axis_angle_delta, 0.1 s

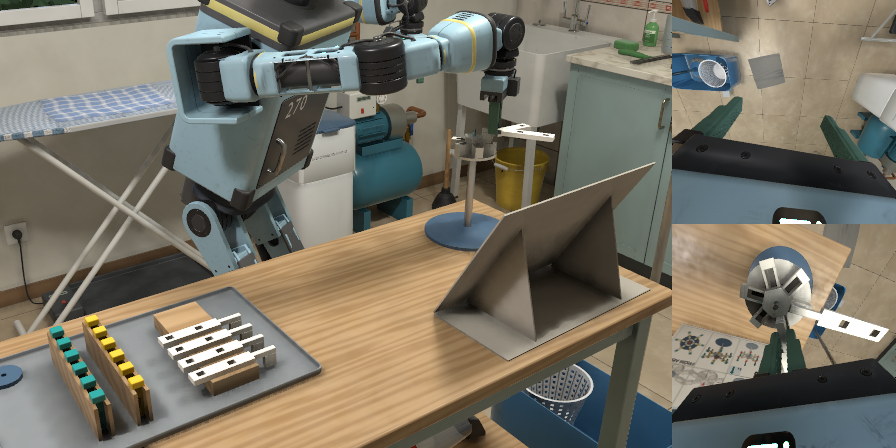R 537 60 266, 0 0 -100, -2 100 0, 9. L 162 539 239, 0 0 -100, -77 64 0, 110. Base. Camera 911 -1512 770, -39 82 -42, 90 43 0

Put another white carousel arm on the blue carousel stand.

right position: 0.0 0.0 -0.4; gripper: 0.0
base: 0.0 0.0 0.0
